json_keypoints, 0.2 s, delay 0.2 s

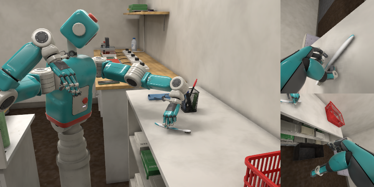R 289 -213 194, 0 0 -100, 100 0 0, 63, tips 10 -8 81, 14 69 82, 3 70 83, -8 70 80, -19 69 68. L 491 73 8, 15 -1 -99, 7 100 0, 14, tips 11 -14 73, 11 -48 73, 4 -28 49, -6 -27 43, -14 -25 39. Camera 847 -656 409, -53 79 -32, 83 56 0
{"right": {"points": [289.0, -213.3, 314.0, 247.0, -212.9, 194.2, 330.4, -212.9, 193.9], "thumb": [9.8, -7.6, 81.3], "index": [13.9, 69.4, 82.1], "middle": [2.6, 69.9, 82.7], "ring": [-8.3, 70.1, 80.3], "little": [-18.6, 68.6, 67.6]}, "left": {"points": [473.1, 74.1, 126.7, 492.4, 89.7, 8.0, 490.1, 55.6, 8.1], "thumb": [11.1, -14.0, 72.6], "index": [11.0, -47.6, 73.3], "middle": [4.1, -28.4, 49.0], "ring": [-6.2, -26.9, 43.0], "little": [-14.4, -25.3, 39.3]}}

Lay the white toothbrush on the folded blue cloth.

{"right": {"points": [288.9, -212.8, 314.1, 246.9, -212.6, 194.2, 330.3, -212.7, 194.0]}, "left": {"points": [471.7, 74.0, 116.2, 490.9, 90.1, -2.4, 488.7, 55.5, -2.4], "thumb": [10.8, -14.0, 72.5], "index": [10.8, -47.7, 73.4], "middle": [4.1, -28.5, 48.5], "ring": [-6.2, -26.9, 43.1], "little": [-14.3, -25.3, 39.3]}}
